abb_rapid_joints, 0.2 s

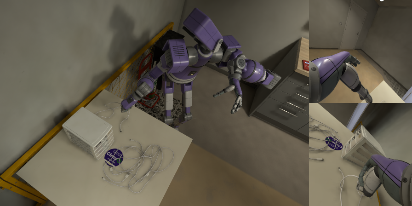R joints -1 14 48 139 -3 -100 27, 195 -512 147, -18 -15 -97, 38 -92 7, 0, tips 18 39 107, 19 51 108, 6 44 67, -10 41 60. L joints 117 29 -62 129 -131 92 -45, 467 -56 499, 34 -75 -57, -92 -40 -1, 96, tips 15 12 123, 21 -106 124, 4 -106 125, -13 -107 122. Torso joints 446. Camera 902 -626 1231, -54 24 -80, 25 96 12
T_ROB_R: MoveAbsJ [-0.7,13.5,48.2,139.3,-2.8,-99.7,27.3], vmax, fine, tool0;
T_ROB_R: g_MoveTo 0.0;
T_ROB_R: Set_thumb [17.6,38.6,107.1];
T_ROB_R: Set_index [19.3,51.4,108.0];
T_ROB_R: Set_middle [6.2,44.1,67.5];
T_ROB_R: Set_ring [-9.9,41.5,60.1];
T_ROB_L: MoveAbsJ [116.6,28.8,-62.3,129.5,-131.3,91.7,-45.3], vmax, fine, tool0;
T_ROB_L: g_MoveTo 96.0;
T_ROB_L: Set_thumb [15.1,12.0,123.1];
T_ROB_L: Set_index [21.1,-105.6,124.2];
T_ROB_L: Set_middle [4.0,-106.2,125.3];
T_ROB_L: Set_ring [-12.5,-106.9,121.5];
Set_torso [446.1];

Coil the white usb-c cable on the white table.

T_ROB_R: MoveAbsJ [-1.3,13.7,49.5,136.6,-0.3,-95.8,26.0], vmax, fine, tool0;
T_ROB_R: Set_thumb [17.6,42.6,105.1];
T_ROB_R: Set_index [20.0,47.7,105.7];
T_ROB_R: Set_middle [5.9,44.2,67.1];
T_ROB_R: Set_ring [-9.9,41.4,59.5];
